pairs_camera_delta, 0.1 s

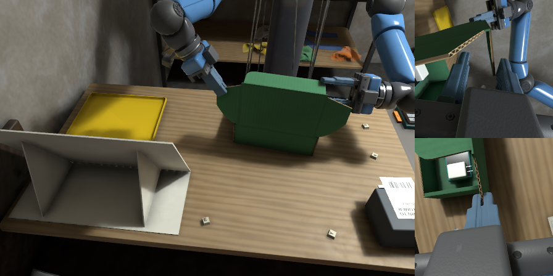R 35 -127 833, 57 65 50, -22 70 -67, 2. L 297 -122 808, -100 -9 1, 8 -92 -38, 38. Base. Camera 683, 0 -71 -70

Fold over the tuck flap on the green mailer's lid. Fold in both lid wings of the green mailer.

R: position x=+0 y=+0 z=-1 rotation rx=+0.1 ry=+0.0 rz=-0.1 grip=-1 | L: position x=+21 y=-3 z=-4 rotation rx=+7.0 ry=+1.0 rz=-1.1 grip=-1 | base forward=+0 left=+0 turn_left=+0.0
